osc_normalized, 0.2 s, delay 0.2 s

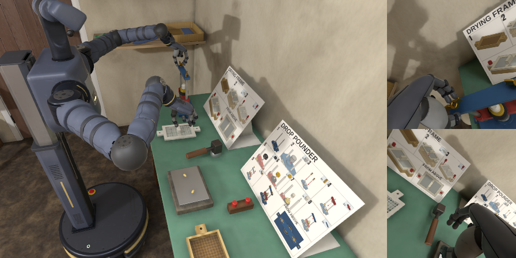R 472 -199 232, 0 0 -100, 100 0 0, 41, tips 15 19 125, 24 74 125, 6 75 126, -10 41 66, -21 39 59. L 585 335 267, 0 0 -100, -97 -23 0, 26, tips 14 -26 124, 24 -68 125, 6 -67 125, -10 -41 61, -22 -39 57. Base. Camera 279 -995 837, 23 76 -61, 96 -27 2

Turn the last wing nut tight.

[0.000, 0.000, 0.000, 0.000, 0.000, 0.000, 0.16, 0.000, 0.000, 0.000, 0.000, 0.000, 0.000, 0.000, 0.000, 0.000, 0.000, 0.000, 0.000, 0.000, 0.000, 0.000, 0.028, 0.036, 0.003, 0.000, 0.000, 0.000, 0.13, 0.000, 0.000, 0.000, 0.000, 0.000, 0.000, 0.000, 0.000, 0.000, 0.000, 0.000, 0.010, 0.000, 0.000, 0.000, 0.000, 0.000, 0.000]
